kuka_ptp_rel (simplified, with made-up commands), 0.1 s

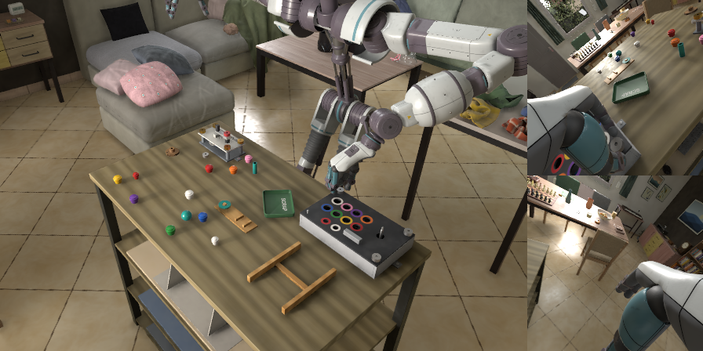R joints 114 98 -61 138 -97 99 -119, 417 -460 1313, 0 0 -100, 90 -44 -1, 119, tips 21 -14 152, 30 130 154, 6 130 155. L joints 67 103 -75 129 64 -30 26, 465 467 976, 1 0 -100, -96 27 -1, 16, tips 20 -33 153, 23 -84 154, 9 -54 93. Torso joints 517. Base. Camera 1389 1165 1862, -52 -61 -60, -76 65 0

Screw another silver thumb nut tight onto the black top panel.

R: PTP_REL {A1 0.07, A2 0.27, A3 0.03, A4 0.09, A5 0.12, A6 -0.10, A7 -0.12}
L: PTP_REL {A1 0.04, A2 0.14, A3 -0.08, A4 0.27, A5 -0.34, A6 0.01, A7 0.33}
L: GRIP(16.8)
